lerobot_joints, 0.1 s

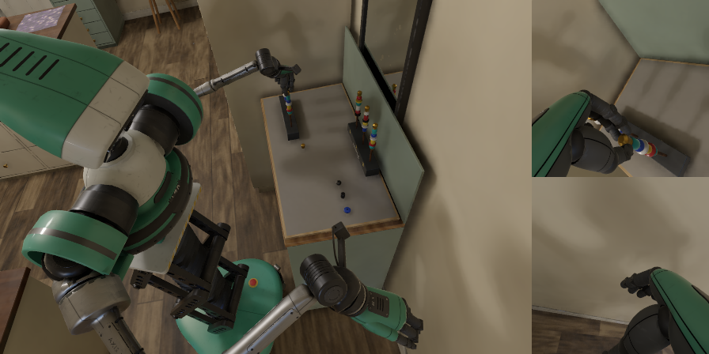R joints 70 41 -57 95 -131 83 -136, 578 -173 1158, 0 0 -100, 100 0 0, 96, tips 15 -12 123, 21 106 124, 4 106 125, -13 107 122, -28 104 102. L joints -39 41 55 118 27 -90 57, 232 633 1044, -1 -1 -100, -21 -98 1, 10, tips 15 -35 125, 24 -59 126, 6 -60 125, -10 -40 66, -21 -40 59. Torso joints 393. Base. Camera 505 -377 1865, -25 57 -78, 96 22 -14
{"right_j1.pos": 70.2, "right_j2.pos": 41.4, "right_j3.pos": -57.0, "right_j4.pos": 95.2, "right_j5.pos": -130.6, "right_j6.pos": 83.2, "right_j7.pos": -136.2, "right_grip.pos": 100, "right_thumb_x.pos": 15.0, "right_thumb_y.pos": -12.0, "right_thumb_z.pos": 123.1, "right_index_x.pos": 21.1, "right_index_y.pos": 105.6, "right_index_z.pos": 124.2, "right_middle_x.pos": 3.9, "right_middle_y.pos": 106.3, "right_middle_z.pos": 125.3, "right_ring_x.pos": -12.5, "right_ring_y.pos": 106.7, "right_ring_z.pos": 121.6, "right_little_x.pos": -28.2, "right_little_y.pos": 104.4, "right_little_z.pos": 102.2, "left_j1.pos": -38.9, "left_j2.pos": 41.0, "left_j3.pos": 55.4, "left_j4.pos": 118.0, "left_j5.pos": 26.9, "left_j6.pos": -90.1, "left_j7.pos": 57.4, "left_grip.pos": 10, "left_thumb_x.pos": 15.2, "left_thumb_y.pos": -35.4, "left_thumb_z.pos": 124.6, "left_index_x.pos": 23.9, "left_index_y.pos": -59.4, "left_index_z.pos": 125.9, "left_middle_x.pos": 5.9, "left_middle_y.pos": -60.4, "left_middle_z.pos": 125.5, "left_ring_x.pos": -9.8, "left_ring_y.pos": -40.2, "left_ring_z.pos": 65.7, "left_little_x.pos": -21.0, "left_little_y.pos": -39.6, "left_little_z.pos": 59.1, "t1.pos": 393.1, "forward.pos": 0.0, "left.pos": 0.0, "turn_left.pos": 0.0}

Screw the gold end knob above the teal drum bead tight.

{"right_j1.pos": 70.2, "right_j2.pos": 41.3, "right_j3.pos": -57.1, "right_j4.pos": 95.1, "right_j5.pos": -130.6, "right_j6.pos": 83.1, "right_j7.pos": -136.3, "right_grip.pos": 100, "right_thumb_x.pos": 14.9, "right_thumb_y.pos": -12.0, "right_thumb_z.pos": 123.1, "right_index_x.pos": 21.1, "right_index_y.pos": 105.6, "right_index_z.pos": 124.3, "right_middle_x.pos": 3.9, "right_middle_y.pos": 106.3, "right_middle_z.pos": 125.3, "right_ring_x.pos": -12.6, "right_ring_y.pos": 106.7, "right_ring_z.pos": 121.6, "right_little_x.pos": -28.2, "right_little_y.pos": 104.3, "right_little_z.pos": 102.2, "left_j1.pos": -44.4, "left_j2.pos": 36.8, "left_j3.pos": 63.0, "left_j4.pos": 116.6, "left_j5.pos": 43.7, "left_j6.pos": -74.2, "left_j7.pos": 26.6, "left_grip.pos": 0, "left_thumb_x.pos": 17.0, "left_thumb_y.pos": -52.7, "left_thumb_z.pos": 118.3, "left_index_x.pos": 21.9, "left_index_y.pos": -49.4, "left_index_z.pos": 121.9, "left_middle_x.pos": 5.9, "left_middle_y.pos": -51.4, "left_middle_z.pos": 121.5, "left_ring_x.pos": -9.8, "left_ring_y.pos": -40.2, "left_ring_z.pos": 63.1, "left_little_x.pos": -21.0, "left_little_y.pos": -39.6, "left_little_z.pos": 56.1, "t1.pos": 393.0, "forward.pos": 0.0, "left.pos": 0.0, "turn_left.pos": 0.0}
